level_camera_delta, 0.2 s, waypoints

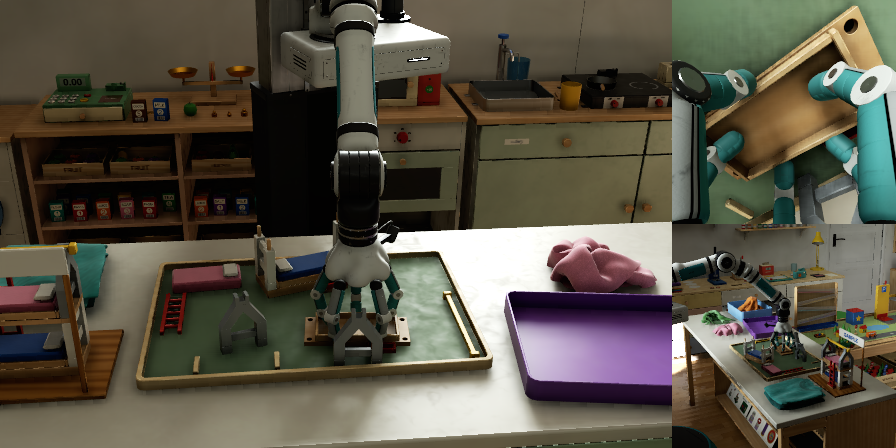R 34 673 1040, 0 100 0, 0 0 -100, 73, tips 0 -45 147, 40 -13 147, 26 36 147, -26 36 147, -40 -13 147. Base. Camera 703, 0 43 90, 100 0 0

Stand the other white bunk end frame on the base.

R500500500500500500485t500504498i498501498m498496498r502496498l502501498
